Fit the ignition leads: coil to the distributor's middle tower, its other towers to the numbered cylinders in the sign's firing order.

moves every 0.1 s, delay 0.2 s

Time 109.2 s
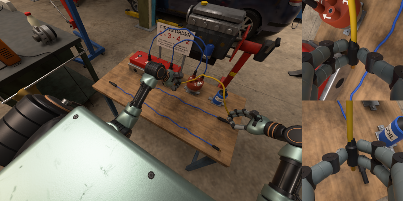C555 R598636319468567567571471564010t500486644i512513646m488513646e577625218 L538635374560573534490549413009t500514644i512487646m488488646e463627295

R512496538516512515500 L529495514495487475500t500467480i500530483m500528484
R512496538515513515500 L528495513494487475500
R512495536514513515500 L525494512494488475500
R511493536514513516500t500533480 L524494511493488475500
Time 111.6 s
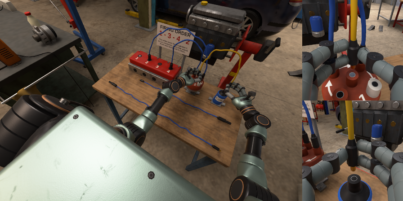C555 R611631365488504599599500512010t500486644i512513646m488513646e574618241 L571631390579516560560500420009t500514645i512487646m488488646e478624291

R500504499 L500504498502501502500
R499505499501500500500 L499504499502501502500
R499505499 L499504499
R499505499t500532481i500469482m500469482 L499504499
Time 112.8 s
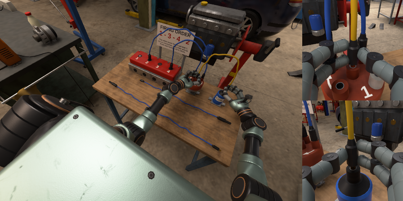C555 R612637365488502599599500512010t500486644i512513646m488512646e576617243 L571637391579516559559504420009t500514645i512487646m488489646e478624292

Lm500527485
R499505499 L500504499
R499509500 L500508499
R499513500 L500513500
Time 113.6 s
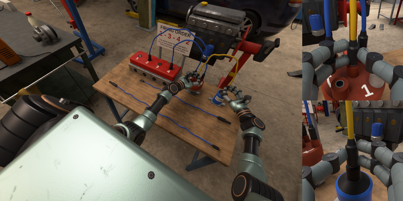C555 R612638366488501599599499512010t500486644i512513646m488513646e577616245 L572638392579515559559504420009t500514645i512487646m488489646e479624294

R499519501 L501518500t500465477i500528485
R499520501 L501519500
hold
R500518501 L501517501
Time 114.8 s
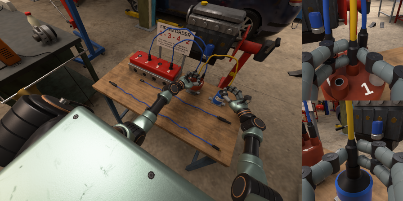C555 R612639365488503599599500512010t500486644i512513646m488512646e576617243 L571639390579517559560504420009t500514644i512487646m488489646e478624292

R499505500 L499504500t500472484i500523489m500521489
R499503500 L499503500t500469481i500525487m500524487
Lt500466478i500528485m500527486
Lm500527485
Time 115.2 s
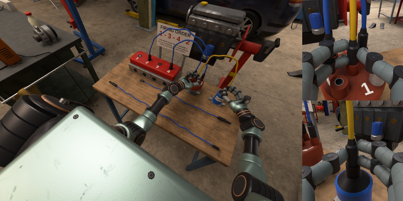C555 R612639366488502599599499512010t500486644i512513646m488513646e577616244 L572639391579516559560504420009t500514644i512487646m488489646e478624293

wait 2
Rt500524487i500481491m500480491 L500502499t500476487i500519491m500518491
R500502500t500506498i500495499m500495499 L500501499t500494498i500505499m500505499
R500501500t500499500i500501500m500501500 Lt500501500i500499500m500499500
R499500500t500498500i500502500m500502500 L500500500t500502500i500498500m500498500
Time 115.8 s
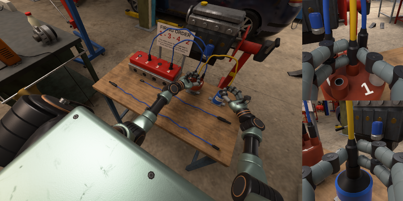C555 R612639366488502599599500512010t500486644i512513646m488513646e576616244 L571639391579516559560504420009t500514644i512487646m488488646e478624292

R499499500t500497500i500503500m500503500 L500499500t500503500i500497500m500497500
R499498498t500495500i500506500m500506500 L498497499t500505500i500494500m500494500
R500497490t500491500i500509500m500510500 L491495493t500510500i500491500m500489500
R501496479499499499500m500508500 L482492487i500493500m500491500
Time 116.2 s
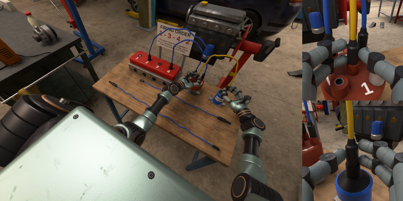C555 R612639365488503599599500512015t500483645i512515647m488515646e576617243 L571639390579517559560504420014t500516645i512484647m488486646e478624292

R500497465497498494500t500496501m500505500 L468491484503501505500t500505501
R499500455494497487500i500502500 L456491485506503511500
R494506448490495479500 L445497488510505518500
R490510447487493474500 L439504491512506524500t500499500
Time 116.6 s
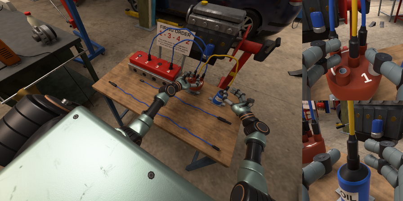C555 R612638357487505599599497513032t500475645i512524647m488524647e574621235 L564637386579518559559507420032t500526645i512477647m488476646e472627286

R488512447484492473500 L437509493512506528500
R489511447483493473500 L437511494511506531500
R489511446482494473500 L437513492510506532500
R490511446482496475500 L438514491508506532500
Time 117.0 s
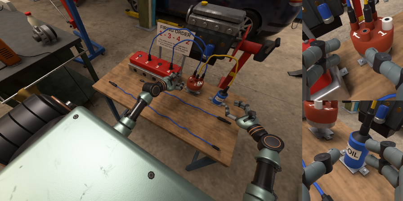C555 R609643337484528595592469525032t500475646i512524647m488524647e572628216 L541638383575533557546536419032t500525646i512476647m488476646e452630284

R491510443481497476500 L438514490507506532500
R493509442481498478500 L439513489506506532500
R494507442481499480500 L440512488505506532500
R495505442481501482500 L440510487504506531500
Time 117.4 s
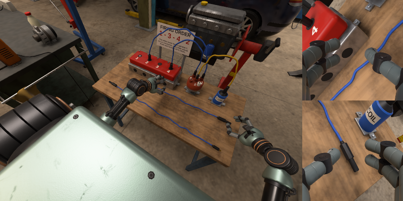C555 R605648314494556583574447541032t500475646i512524647m488524647e568629198 L515644379559557557516560422032t500525646i512476647m488476646e430627286

R496503441481502483500 L439508487503506531500
R496502441482503485500 L440507486503506531500
R496501444484503487500 L444505487502505529500
R497500451486503490500 L451503487501504525500
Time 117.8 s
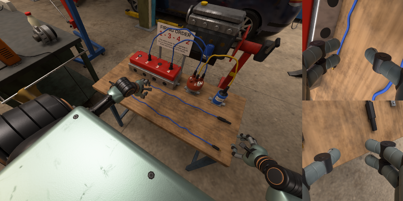C555 R603651289512575565559442556032t500475646i512524647m488524647e564627182 L489649375535575557481565426032t500525646i512476647m488476646e410617289

R498500460488503493500 L460501490500503519500
R498500469491502495500 L469500492500503514500
R498501479495501497500 L479500495500502509500
R499501488497501498500 L487501496500501505500
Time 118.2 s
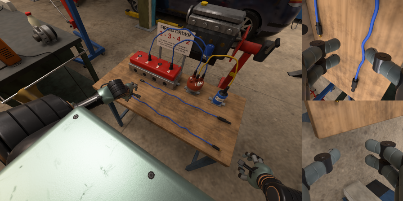C555 R602651269526584548553446565032t500475646i512524647m488524647e561622169 L468651370510581557454555430032t500525646i512476647m488476646e396605293

R500500494 L494500498
hold
hold
hold
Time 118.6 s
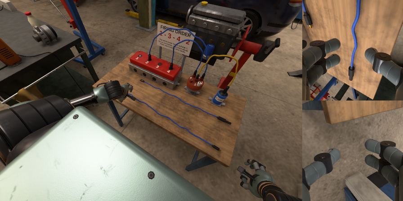C555 R602652263530585543553448567032t500475646i512524647m488524647e560620164 L462651369504582557448551431032t500525646i512476647m488476646e391597295

L500499499
R500500499
R501501499
hold
hold
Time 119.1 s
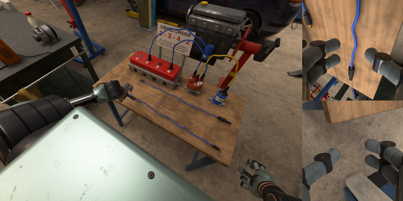C555 R602652263530585543553448567032t500475646i512524647m488524647e560620164 L462651369505582557448551431032t500525646i512476647m488476646e391597295

hold
B500504500
B501516501
B502532502
B502547503
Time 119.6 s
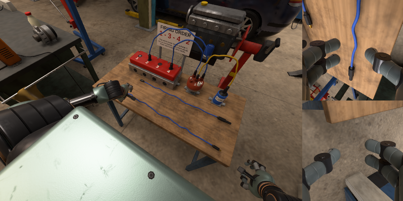C555 R602652263530585543553448567032t500475646i512524647m488524647e560620164 L462651369504582557448551431032t500525646i512476647m488476646e391597296

B502555503
B502557503
B502549503
B502537503
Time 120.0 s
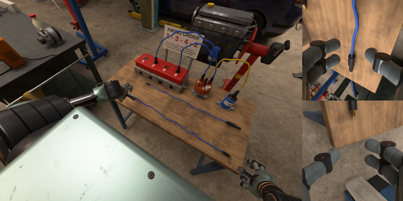C555 R601652263529585543553448567032t500475646i512524647m488524647e559620165 L461651369504582557448551431032t500525646i512476647m488476646e390597296

B501518501
hold
hold
hold
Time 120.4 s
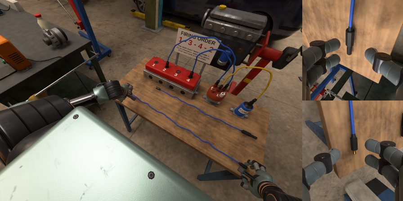C556 R603652262530585542553448567032t500475646i512524647m488524647e563619162 L463652368505582557449551431032t500525646i512476647m488476646e393597294

hold
hold
hold
hold
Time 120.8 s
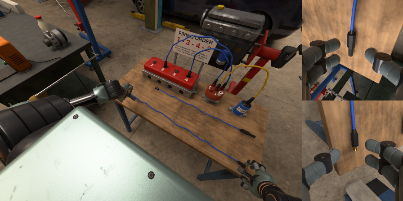C555 R602652263529585543553448567032t500475646i512524647m488524647e560620165 L461651369504582557448551431032t500525646i512476647m488476646e390597296

hold
hold
hold
R504506503499502497500t500501500i500499500m500499500 L498507508t500499500i500501500
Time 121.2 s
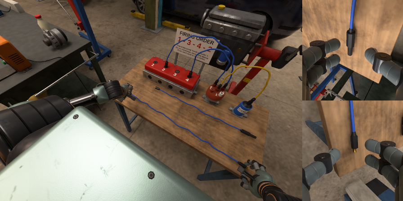C555 R602652263530585543553448567032t500475646i512524647m488524647e561620164 L462651369505582557448551431032t500525646i512476647m488476646e391597295

R508513506497503494500t500511497i500492498m500493498 L497515517t500493498i500506498m500504499
R511519511495505491500t500504500i500497500m500497500 L496521525t500498500i500502500m500502500
R512520513492506490500t500512496i500491498m500491498 L496522527499500501500t500492498i500506499m500506499
R510516512489504496500t500521490i500483494m500483494 L498517522494500505500t500502501i500499501m500500501
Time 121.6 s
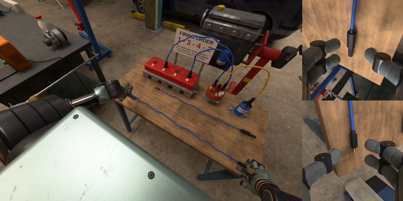C555 R603654264532585542553447567031t500476646i512524647m488524647e554623169 L461653371505582557448551431031t500525646i512476647m488476646e393600295

R509509508487502504500t500497501i500501501m500500501 L500510516489500509500
R509505505487501509500m500505502 L503505511486500511500
R509505504486500510500 L504505510485500512500
R508505504486500511500 L503506509485500512500
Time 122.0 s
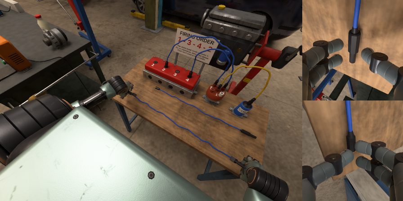C555 R609661268540588527553454571000t500494640i512510643m488510643e545629187 L461662381499587550446542427025t500521645i512480646m488479646e405611295

R507505505486500511500 L501508509486500511500
R507507505486500511500 L501511506490500507500
R506508505486500510500 L501512502495500504500
R504510503491500507500 L500511499
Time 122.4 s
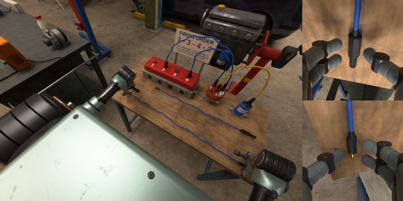C555 R611664270526596508559477578023t500479645i512520647m488519646e555631201 L461665385485594531441516421027t500523646i512479647m488478647e423619303

R501511500496500503500 L499507499
R500510498
R500507499 L499501498
R500504500
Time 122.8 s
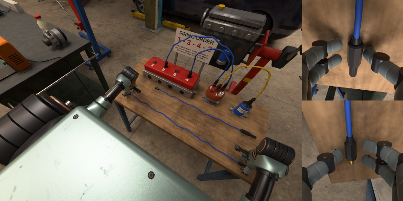C555 R612668271516599495560494580024t500479646i512520647m488519646e561630209 L461670385481595527440510421027t500523645i512479647m488478647e428620303

hold
Lt500502501
Lt500503501
Rt500504500i500495500m500496500 Lt500497501i500505500m500504500
Rt500505500 L500501500t500496500m500505500
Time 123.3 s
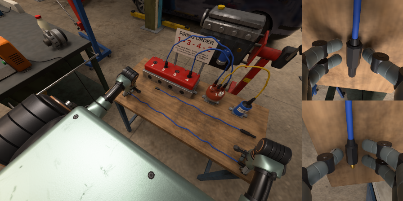C555 R613670271516599494560495580024t500479645i512520647m488519646e561631210 L461670386481594527440510421026t500522645i512479647m488478647e428620304

Ri500494500m500496500 Lt500496500i500505500m500505500
Rt500505500i500494500m500496500 Lt500495500i500506500m500505500
Rt500505500i500494500m500496500 Lt500495500i500506500m500505500
Rt500500501i500494500m500495500 Lt500501500i500501500m500505500
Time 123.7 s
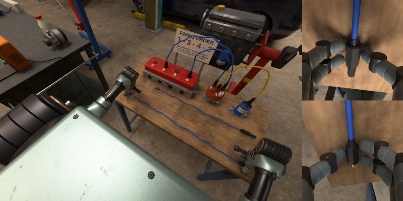C555 R613670272516599495560494580017t500483645i512517647m488516646e561631210 L461670386481595527440510421020t500519645i512483647m488482647e429620304

R499501498t500507497i500494497m500495498 Lt500498499i500502499m500501499
Rt500521489i500483492m500485493 Lt500484493i500513494m500511495
Rt500534479i500474486m500475487 L499501499t500470485i500523490m500521490
Rt500536476i500471484m500472485 Lt500462476i500531484m500529485
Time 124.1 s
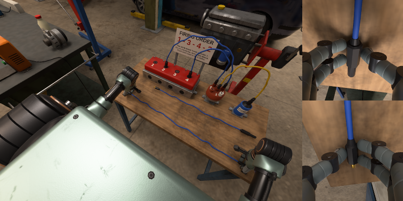C555 R613670271516599495560494580012t500485646i512514647m488514647e561631210 L461670386481594527440510421017t500519646i512484647m488485647e429620304

Ri500470484 Lt500464477
Rt500534478 Lt500465478
Rm500472485
Rt500533478 Li500531484
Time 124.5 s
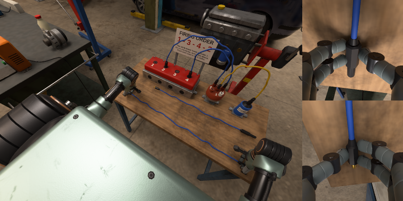C555 R613670271516599495560494580009t500487644i512514646m488513646e561631209 L461670386481594527440511421013t500516644i512485646m488486646e428620304

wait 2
R499499499 L499499499
R499491499 L499491499
R500481502501500501500 L501481500500499499500t500468480i500529485m500527486
R500474514506499502500 L507469506502498494500t500473485i500525488m500522489
R499474527511498504500 L513463514504496488500t500475488i500523490m500520491
R497479542517498507500 L520464522505493481500
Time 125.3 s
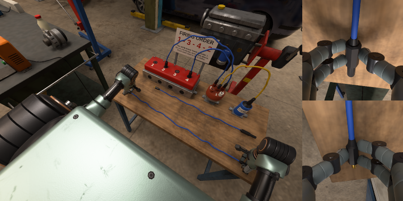C555 R613665272515599496560494580009t500487644i512513646m488513646e562630210 L461665386482595527441511420013t500516644i512485646m488486646e427620304

R496486552520498509500 L525468527505490476500t500475487
R495490556523499511500 L527471529504488473500
R494491555523500512500 L526473528503488473500t500473485i500524488m500522490
R493489553523501514500 L526472526503487473500t500469483i500527487m500524489
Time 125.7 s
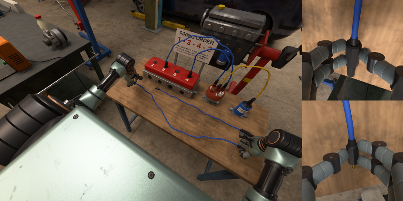C555 R611658290506598519559481579009t500487644i512513646m488513646e567629215 L470652395505595532456531416014t500516645i512485647m488486646e423613312

R493488551523502515500 L525472524502487472500t500466480i500529485m500527487
R494486548522504516500 L523473523500487472500t500467480
R494484546522505516500 L522473523499487472500t500472485i500525489m500522490
R494481544521506517500 L522474521498487473500t500474486i500524489m500521490
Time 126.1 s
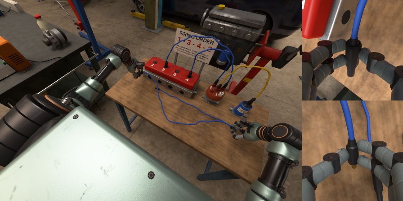C555 R608654313488587549565470569009t500487644i512513646m488513646e572627220 L482641406534586538487544411013t500516645i512485646m488486646e420608318

R495480542520507518500 L521474521498488472500t500475487i500523490m500520491
R496478540519508520500 L520473521497488471500
R497477537519508520500 L519475520496488472500t500473485i500524488m500521490
R498476536518509521500 L520476520495487472500t500474487i500523489m500520491
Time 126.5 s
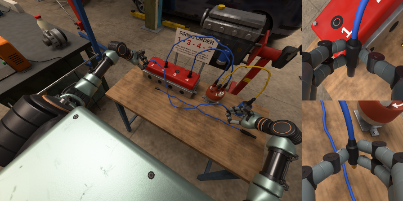C555 R606646332475565572578470554009t500487644i512513646m488513646e576624225 L491630416557569544520540410014t500516645i512485647m488486646e421605321

R500475535517509521500 L519480520495488472500
R500477533516509521500 L518484520495489473500
R499481529514508519500 L516491518495490476500t500473486i500524489m500522490
R499487525511507516500 L516498515495492480500t500475487i500523490m500520491
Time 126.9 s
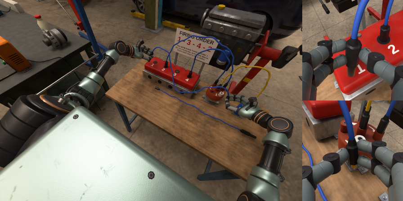C555 R605637346470540586590481540009t500487644i512513646m488513646e577622230 L498622424571550550545522413014t500516645i512485647m488486646e425605323

R498492520508505512500 L514505511496494486500
R498497513505503508500 L511507507498496492500
R498501508503502504500 L507507503
L503503500
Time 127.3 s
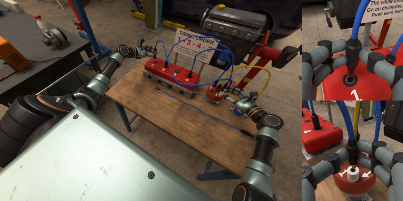C555 R605631358472518594596498529009t500487644i512513646m488513646e576620236 L505621431577532555558500419014t500516645i512485647m488486646e432607324

Rt500533479i500470483m500471484
hold
hold
hold
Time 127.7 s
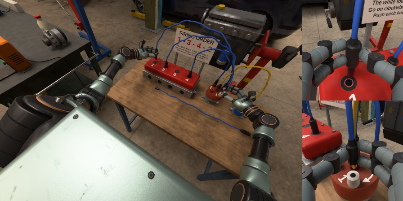C555 R604631359473516595596500528009t500487644i512513646m488513646e575620238 L507623432577531556559499419014t500516645i512485647m488486646e435608324

R500499499
hold
L500498498
hold
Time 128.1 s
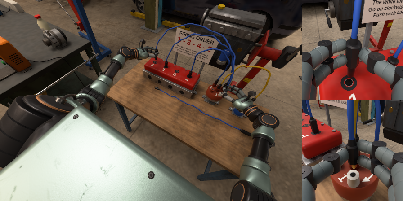C555 R604631359473516595596500528009t500487644i512513646m488513646e575620238 L507623432577531556559500419014t500516645i512485647m488486646e435608324

L500498498
hold
hold
hold
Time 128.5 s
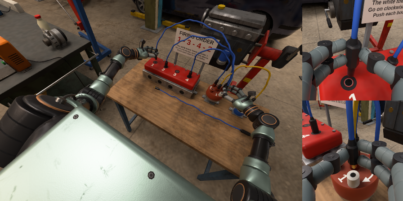C555 R604631359473516595596500528009t500487644i512513646m488513646e575620238 L507623432577531556559500419014t500516645i512485647m488486646e435608324

hold
hold
hold
hold
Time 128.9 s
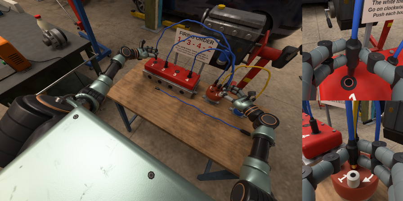C555 R604631359473516595596500528009t500487644i512513646m488513646e575620238 L507623432577531556559500419014t500516645i512485647m488486646e435608324

hold
hold
R500501498500500501500 L498502499
R499503498499500502500 L497505499
R499505498 L497508499
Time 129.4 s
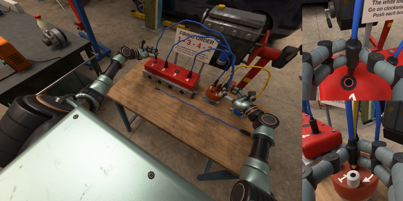C555 R604631359473516595596500528009t500487644i512513646m488513646e575620238 L507623432577531556559500419014t500516645i512485647m488486646e435608324

R499505498 L498507499
R500505498 L499508499
R500504498t500532480 L500508499
R500505499 L501507498
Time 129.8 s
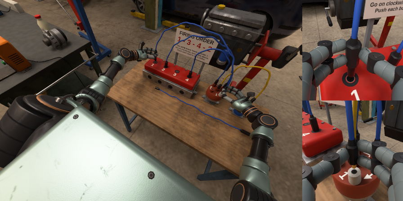C555 R604633359472517595596502528009t500487644i512513646m488513646e575620238 L506626432577531556559500419014t500516645i512485647m488486646e435608324

R500506499 L500506498
R500506499 L500506498
R500506498 L500505499
hold
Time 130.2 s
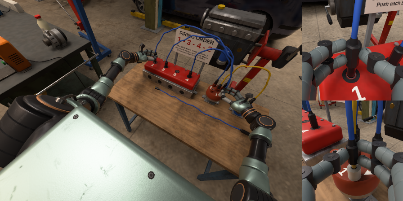C555 R604636359472517595596502528009t500487644i512513646m488513646e575619238 L505629432577531556559500419014t500516645i512485647m488486646e436609323

hold
Li500524489
hold
R500502499 L500500498
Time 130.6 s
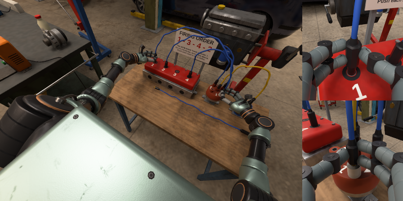C555 R604637359472516595596501528009t500487644i512513646m488513646e575619238 L505631433577531556559500419014t500516645i512485647m488486646e437609324

R500506499 L500506499
R500510499 L500513499
R500513500 L501517499
R500516500 L501521499t500472485i500526487m500523490
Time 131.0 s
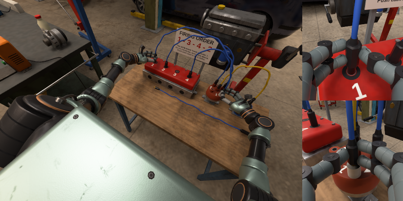C555 R604638359472516595596501528009t500487644i512513646m488513646e576619239 L505632433577531556559500419014t500516645i512485647m488486646e437609324

R500518501 L501523501t500468482i500529485m500526488
R500517501 L501523500t500465479i500531483m500528486
R499518501t500534478i500470484m500473486 L501525500t500465477i500530484m500528485
R499520501 L501527501
